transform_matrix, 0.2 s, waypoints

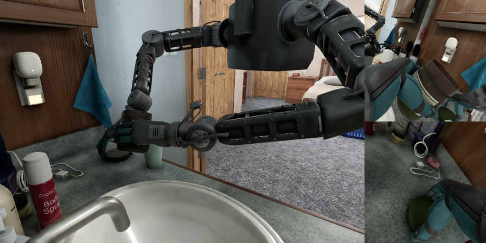R 598 -98 18, 0 0 -100, 99 -10 0, 85, tips 16 -3 124, 21 95 125, 4 97 125, -13 93 122. L 557 96 157, 17 -89 -43, -95 -3 -32, 85, tips 15 0 125, 21 -102 125, 4 -98 126, -12 -99 122. Base. Camera 672 688 371, -39 -87 -29, -91 42 -2
right matrix: 0.100 0.995 0.004 0.598 0.995 -0.100 0.002 -0.098 0.003 0.003 -1.000 0.018; gripper: 0.085; thumb: 0.016 -0.003 0.124; index: 0.021 0.095 0.125; middle: 0.004 0.097 0.125; ring: -0.013 0.093 0.122
left matrix: -0.273 -0.946 0.174 0.557 -0.461 -0.030 -0.887 0.096 0.844 -0.323 -0.427 0.157; gripper: 0.085; thumb: 0.015 0.000 0.125; index: 0.021 -0.102 0.125; middle: 0.004 -0.098 0.126; ring: -0.012 -0.099 0.122
base: 0.000 0.000 0.000

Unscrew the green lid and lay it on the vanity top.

right matrix: 0.100 0.995 0.003 0.598 0.995 -0.100 0.003 -0.097 0.004 0.003 -1.000 0.018; gripper: 0.090; thumb: 0.015 -0.006 0.124; index: 0.021 0.099 0.125; middle: 0.004 0.101 0.125; ring: -0.013 0.098 0.122
left matrix: -0.339 -0.917 0.211 0.557 -0.524 -0.002 -0.852 0.096 0.782 -0.399 -0.479 0.155; gripper: 0.071; thumb: 0.016 -0.045 0.120; index: 0.021 -0.088 0.128; middle: 0.004 -0.084 0.125; ring: -0.013 -0.092 0.123
